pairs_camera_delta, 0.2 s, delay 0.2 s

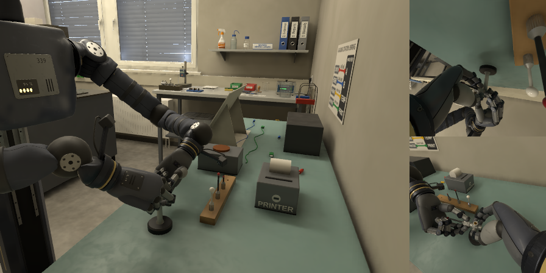R -111 143 589, 11 57 81, 98 7 -18, 19, tips 16 30 124, 24 64 126, 6 63 125, -10 43 56, -22 42 50. L -100 135 624, -21 29 -93, 56 -75 -35, 8, tips 15 -34 124, 24 -58 125, 7 -57 126, -10 -40 66, -21 -39 59. Camera 1244, 2 -96 -29

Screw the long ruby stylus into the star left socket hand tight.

R: position x=+0 y=+1 z=+0 rotation rx=+0.0 ry=+0.0 rz=+0.1 grip=-15 thumb thumb_x=+1 thumb_y=+14 thumb_z=-4 index index_x=-2 index_y=-6 index_z=-2 middle middle_x=+0 middle_y=-6 middle_z=-3 ring ring_x=+0 ring_y=+0 ring_z=+0 little little_x=+1 little_y=-1 little_z=+0 | L: position x=+0 y=+1 z=+0 rotation rx=-5.0 ry=+6.9 rz=-22.7 grip=-8 thumb thumb_x=+1 thumb_y=-12 thumb_z=-4 index index_x=-2 index_y=+7 index_z=-2 middle middle_x=-1 middle_y=+6 middle_z=-4 ring ring_x=+0 ring_y=-1 ring_z=-2 little little_x=+1 little_y=+0 little_z=-3
